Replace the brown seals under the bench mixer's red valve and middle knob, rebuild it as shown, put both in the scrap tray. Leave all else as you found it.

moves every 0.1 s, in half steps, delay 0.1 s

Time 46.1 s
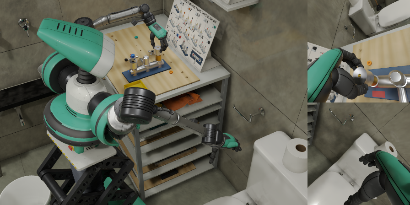C542 R556777484500600500578499563096t515488623i521606624m504606625r487607622l472604602e480674444 L494766662499600500421500561035t515481624i524431626m506432625r490457556l478458551e404723641

L502444496t501483497m500508498
L516458475t501484497m499507498e510478493
L531478452t501487498i499507498m499506498e510482493
L540516437e510500497
L544554435e508516499
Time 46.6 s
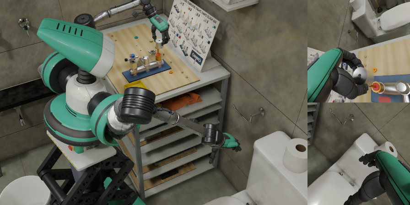C542 R556777484500600500578499563096t515488623i521606624m504606625r487607622l472604602e480675444 L497754657499600500421500561035t515481624i524431626m506432625r490457556l478458551e407718640

L540578437e510524501
L538584441t501485497i499508498e514526499
L538584441t501483497i499509498m500507498e518528497
L534584444t501481496m500508497e522530497
L525576458e518528497
